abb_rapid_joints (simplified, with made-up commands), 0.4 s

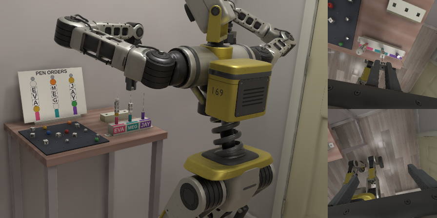R joints 110 72 -71 128 -59 115 -116, 277 -275 271, 0 0 -100, 0 -100 0, 110. L joints 108 34 -96 113 105 -88 86, 373 94 173, 0 0 -100, 13 -99 0, 13. Torso joints 379. Base. Camera -796 860 501, 75 -60 -28, -61 -79 6
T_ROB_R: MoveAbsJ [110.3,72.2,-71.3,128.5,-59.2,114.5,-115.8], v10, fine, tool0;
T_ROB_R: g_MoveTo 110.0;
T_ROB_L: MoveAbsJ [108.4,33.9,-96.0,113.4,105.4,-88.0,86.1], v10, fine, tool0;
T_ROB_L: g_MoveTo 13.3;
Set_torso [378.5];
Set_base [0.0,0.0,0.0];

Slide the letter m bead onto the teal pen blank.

T_ROB_R: MoveAbsJ [110.3,72.2,-71.3,128.4,-59.2,114.5,-115.8], v10, fine, tool0;
T_ROB_L: MoveAbsJ [105.3,34.1,-98.0,114.6,101.5,-85.4,86.9], v80, fine, tool0;
T_ROB_L: g_MoveTo 0.3;
